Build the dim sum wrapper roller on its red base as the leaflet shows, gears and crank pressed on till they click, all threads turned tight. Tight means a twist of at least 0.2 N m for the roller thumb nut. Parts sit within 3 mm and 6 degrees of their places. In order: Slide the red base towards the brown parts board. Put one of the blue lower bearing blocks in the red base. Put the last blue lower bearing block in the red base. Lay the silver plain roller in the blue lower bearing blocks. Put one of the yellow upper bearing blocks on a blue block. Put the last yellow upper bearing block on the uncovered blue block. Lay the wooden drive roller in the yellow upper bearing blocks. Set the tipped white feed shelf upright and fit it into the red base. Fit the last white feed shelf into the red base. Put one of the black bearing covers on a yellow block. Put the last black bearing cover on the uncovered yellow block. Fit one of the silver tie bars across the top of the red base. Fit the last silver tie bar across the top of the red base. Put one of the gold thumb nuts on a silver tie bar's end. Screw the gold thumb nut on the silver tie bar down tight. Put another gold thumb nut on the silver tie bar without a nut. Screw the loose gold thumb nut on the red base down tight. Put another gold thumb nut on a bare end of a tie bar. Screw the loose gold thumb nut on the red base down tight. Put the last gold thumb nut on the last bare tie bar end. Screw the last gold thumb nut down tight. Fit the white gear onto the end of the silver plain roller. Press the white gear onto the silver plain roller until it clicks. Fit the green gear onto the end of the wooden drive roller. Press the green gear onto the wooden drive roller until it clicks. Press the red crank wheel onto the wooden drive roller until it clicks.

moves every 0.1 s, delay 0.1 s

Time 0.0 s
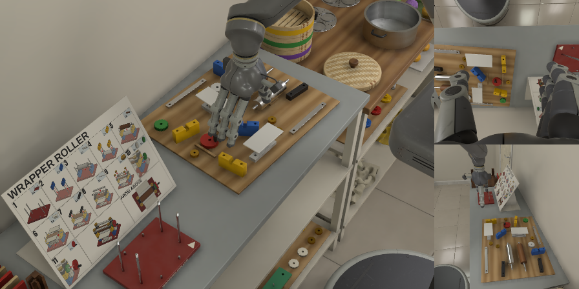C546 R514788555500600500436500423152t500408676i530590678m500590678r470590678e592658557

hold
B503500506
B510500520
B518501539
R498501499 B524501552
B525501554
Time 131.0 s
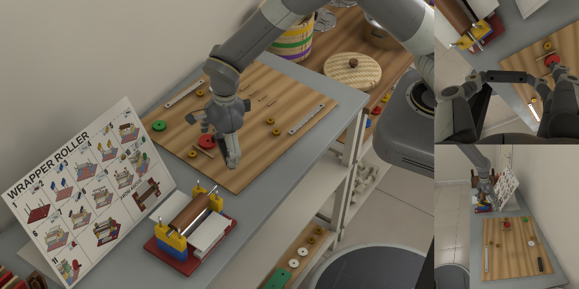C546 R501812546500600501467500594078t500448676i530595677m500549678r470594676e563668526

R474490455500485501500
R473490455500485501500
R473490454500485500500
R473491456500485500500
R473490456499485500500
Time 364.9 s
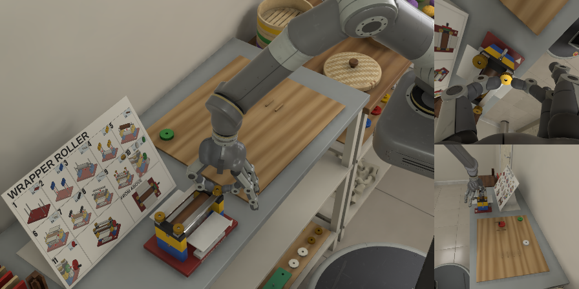C546 R497818517490599494599510501019t500477658i530594677m500519659r470595676e566673507

R499500500505446504500i500502499r500502499
R499499500505447504500i500516492m500501501r500514493
R500500501505447503500i500517491r500519490
R500500501505447503500i500516491r500514492
R500500500505447503500i500509494r500509494e496497524
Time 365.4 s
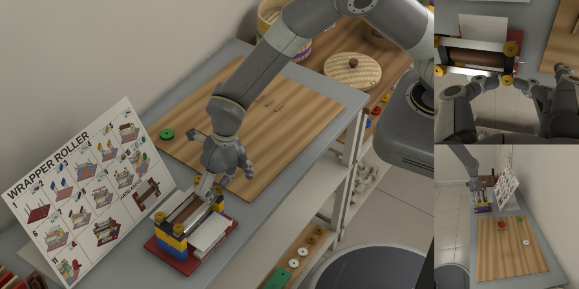C546 R497818517490599494549510587025t500474658i530606671m500522659r470606671e563670520

R500499500505447504500i500505496r500505496
R499499500505447504500t500501500i500506495r500507495
R500500500506447503500
R500500500506447503500i500506495r500506496
R500500500505447503500i500506495m500501500r500505496
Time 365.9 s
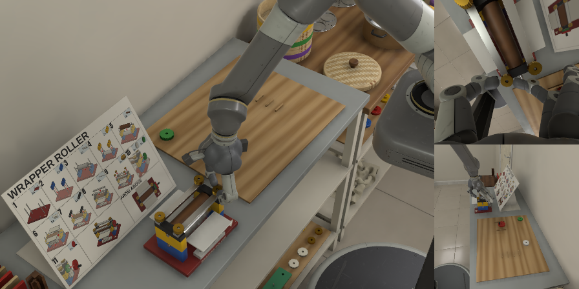C546 R497818517490599494450500587025t500474658i530617663m500522660r470618663e561669531

R500500500505447503500i500505496r500505496
R500500500505447503500i500504497
R500500499505447503500i500502498r500502498
R500500500505447503500i500501499r500501499
R500500500505447503500
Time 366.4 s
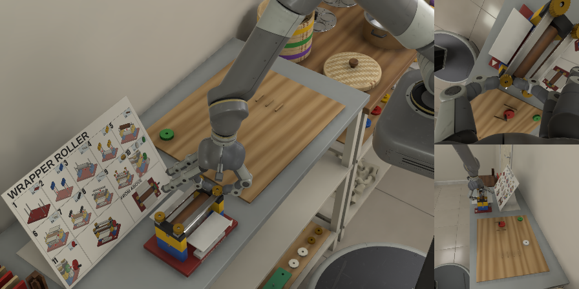C546 R497818517490599494401490502025t500475658i530625657m500523660r470624658e559670542

R500500500505447503500i500504496r500503497
R500500500505448504500i500504496r500503497
R500500500505447504500
R501500500506447503500i500504496
R500500500506447503500
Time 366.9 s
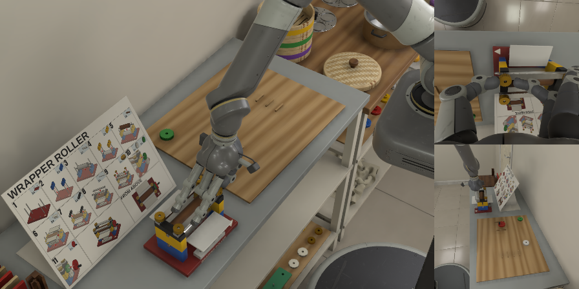C546 R497818517490599493447489416025t500475658i530622659m500523660r470622659e558672552

R500500499505447503500
R501500500505447503500
R501500500505447504500
R501501500505447504500
R500500500505448503500
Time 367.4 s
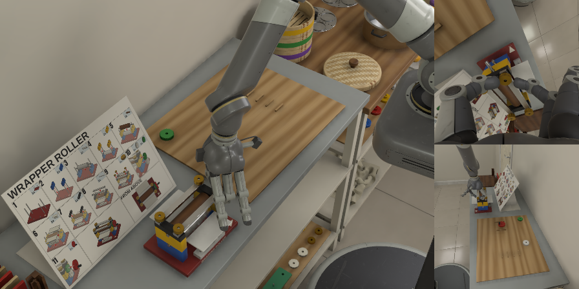C546 R497818517490599494545499411025t500475658i530622660m500523660r470622659e557676562

R500500500505452503500
R500501501503469502500
R501500501501489501500
hold
hold
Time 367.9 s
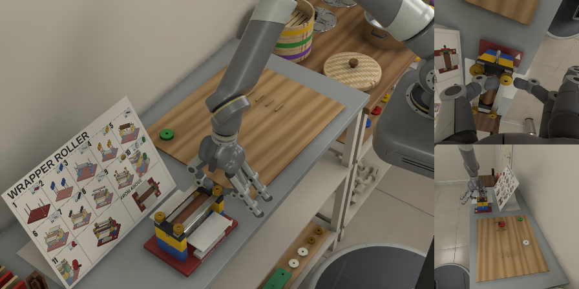C546 R497818517490599493591507460025t500475658i530622660m500523660r470622659e556679568

Rt500503500i500503497m500497500r500502498
R500501500500502500500t500505500m500495500
R500500500500503500500
R500500499500506499500t500499500m500495500r500503497
R501500499498523498500t500500499m500498499
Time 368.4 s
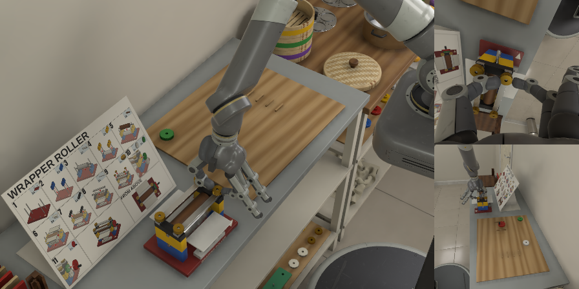C546 R497818517489599494590507457020t500477658i530621660m500520660r470621660e556679568

R501500500496542497500t500502498i500501499m500496498r500501499
R500501500495551497500i500499500r500499500e501494489
R500501500494553497500t500504499i500499501m500497499r500499501
R500501500494553497500t500504499
R500501499495553496500i500501499r500501499
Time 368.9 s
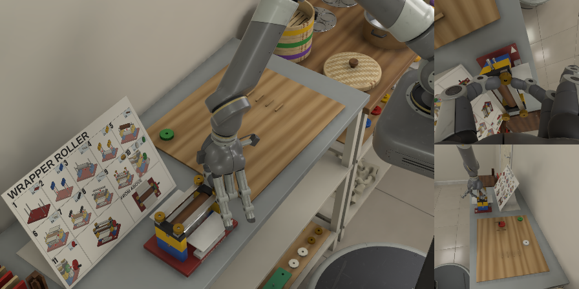C546 R497818517490599494537498407018t500477657i530617663m500518659r470617663e556676562

R501501499495553496500
R501501499494554497500
R501501499494554497500i500498501r500498501
R500501498494553497500i500497502r500497502
R500501498494553497500i500496503m500496498r500496503
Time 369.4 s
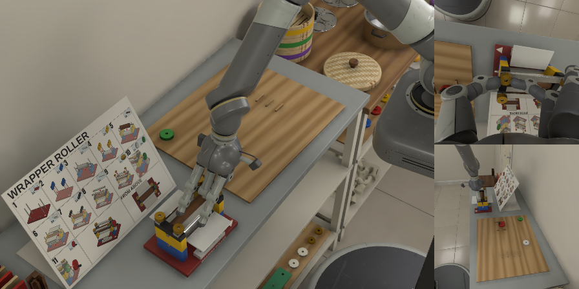C546 R497817518490599494432488427017t500478657i530617663m500518660r470617663e558672551

R500501498495553496500i500495503r500495503
R500501499495553496500t500504499i500495504m500495498r500495504
R500501499495553497500t500504498i500494504m500494497r500494504
R500501499494553497500t500506498i500495503m500492497r500495503
R500501499494553497500
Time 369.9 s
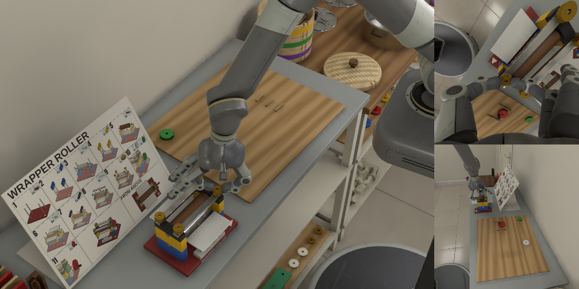C546 R497817518490599494401491511017t500478657i530611668m500518659r470611668e559670542

R500502499495553497500t500507497i500495503m500491496r500495503
R500502499495553496500i500495503m500490496r500495503
R501502498495553496500i500494503r500494503
R501502498495554497500t500508496i500495503m500488495r500495503
R501502498495554497500i500495503r500495503
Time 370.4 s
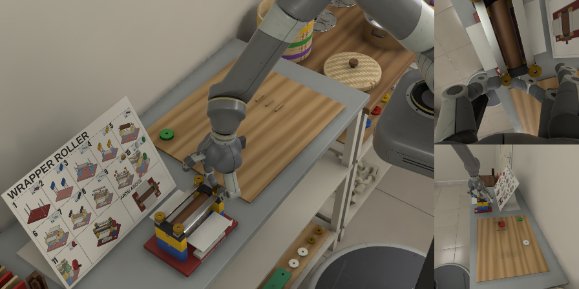C546 R497817518490599494457501590017t500478658i530603672m500518659r470603672e561669531

R501502498494553496500t500509495i500495502m500488495r500495502
R501502498494553496500
R501502498494553497500i500496502r500496502
R501502497495553497500
R500502497495553496500
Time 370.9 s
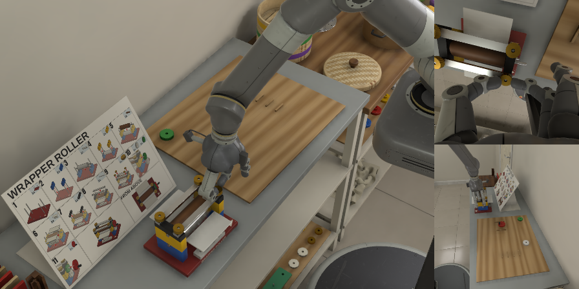C546 R497817518490599493556511582016t500478659i530597675m500518658r470597675e563670520

R500502497494553496500e503506479
R500502497494553497500
R500502497495553497500
R499502497495551497500
R499502497497533498500
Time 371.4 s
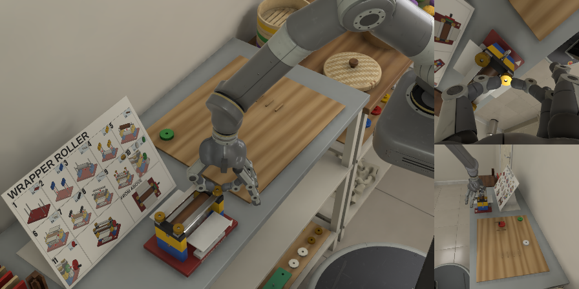C546 R497817518490599494599510495016t500478658i530595676m500518659r470595676e566673507

R499502498499512499500
hold
hold
R500502498500497500500t500505497m500493497
R500502498501492500500t500501500m500499500
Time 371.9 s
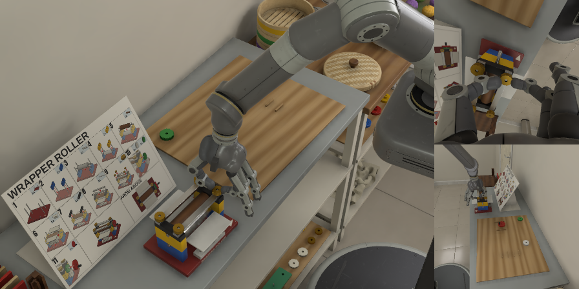C546 R497817518490599494593508464016t500478658i530595676m500518659r470595676e567675503

R500502498503474501500t500499500m500501500
R500502498504455503500t500497500m500503500
R500502500505446503500t500496500m500504501e493492528
R500501501506445503500m500503500
R499499501505446503500m500502500
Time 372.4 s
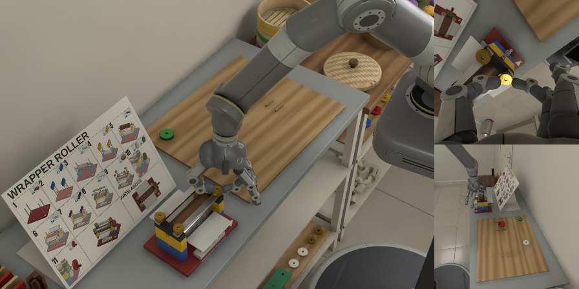C546 R497818517490599494594511532022t500476658i530595676m500521659r470595676e564671513

R499499500505446503500i500514492m500501500r500514492
R500500501505447504500i500517491r500517491
R500500500505447504500i500517490m500501501r500517490
R500500500505447503500i500513491r500513491
R499500500505447503500
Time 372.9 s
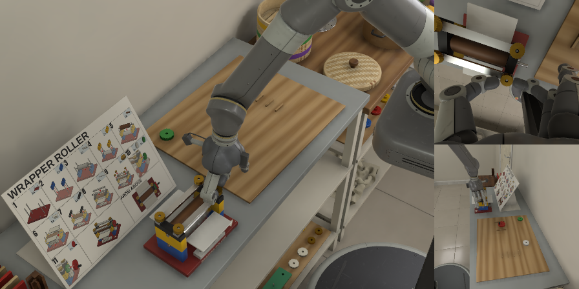C546 R497818517489599494530509595025t500474658i530611668m500522659r470611668e563670523

R499500500505447503500
R500500500505447503500
R500500500505447503500t500501500i500503498r500503498
R500500500505447503500i500505496r500505496
R500500500505447503500i500505496r500505496
